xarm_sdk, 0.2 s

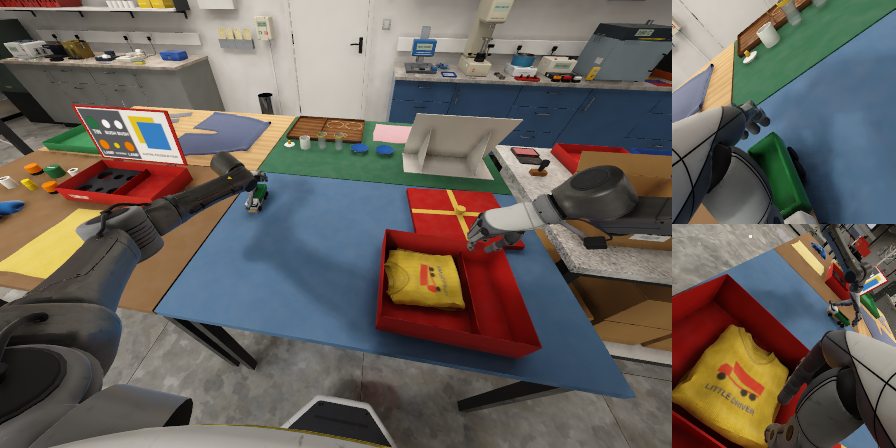R 544 -305 167, 12 0 -99, 4 100 0, 11, tips 15 31 134, 17 71 135, 7 47 81, -11 44 71. L 809 437 36, -1 0 -100, -100 -8 1, 104, tips 6 39 115, 24 -142 112, 6 -143 113, -11 -143 108. Base. Head 9 46. Camera 136 12 626, 69 10 -72, 15 -99 0
right.set_servo_cartesian([543.8, -304.6, 166.7, 179.7, 7.1, 177.5])
right.set_gripper_position(94)
right.move_thumb(15.4, 31.1, 134.2)
right.move_index(16.6, 70.6, 135.2)
right.move_middle(6.6, 47.0, 80.5)
right.move_ring(-10.6, 43.6, 71.1)
left.set_servo_cartesian([808.9, 437.2, 36.2, 179.7, 0.1, -85.6])
left.set_gripper_position(850)
left.move_thumb(5.7, 39.2, 114.6)
left.move_index(24.5, -142.2, 111.8)
left.move_middle(6.0, -142.6, 112.6)
left.move_ring(-11.3, -143.1, 108.4)
base.move(0.0, 0.0, 0.0)
head.move(8.5, 45.8)

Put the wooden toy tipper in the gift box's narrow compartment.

right.set_servo_cartesian([543.5, -304.6, 167.2, 179.7, 7.1, 177.5])
right.set_gripper_position(96)
right.move_thumb(15.2, 31.0, 134.2)
right.move_index(16.3, 70.8, 135.2)
right.move_middle(6.5, 47.0, 80.6)
right.move_ring(-10.6, 43.6, 71.5)
left.set_servo_cartesian([805.4, 439.5, 54.8, 180.4, 0.0, -85.6])
left.move_thumb(5.7, 39.6, 114.6)
left.move_index(24.5, -142.4, 111.7)
left.move_middle(6.1, -142.1, 113.0)
left.move_ring(-11.3, -143.2, 108.3)
base.move(0.1, 0.1, 0.0)
